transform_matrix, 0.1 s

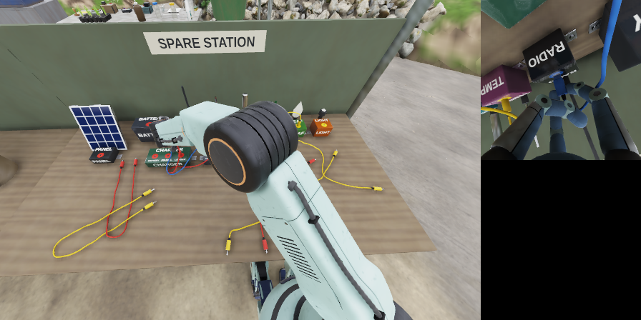R 610 402 90, 80 -3 -60, 52 53 67, 21, tips 0 28 101, 9 12 146, -11 -6 142. Base. Head -3 54. Camera 56 206 582, 58 -3 -81, -5 -100 0
matrix: -0.304 0.523 0.796 0.610 0.846 0.532 -0.027 0.402 -0.438 0.666 -0.604 0.090; gripper: 0.021; thumb: 0.000 0.028 0.101; index: 0.009 0.012 0.146; middle: -0.011 -0.006 0.142
base: 0.000 0.000 0.000
head: -0.050 0.949

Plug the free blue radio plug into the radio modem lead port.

matrix: -0.333 0.513 0.791 0.611 0.837 0.547 -0.003 0.403 -0.435 0.661 -0.611 0.084; gripper: 0.006; index: -0.006 -0.001 0.136; middle: 0.003 -0.001 0.137
head: -0.052 0.947
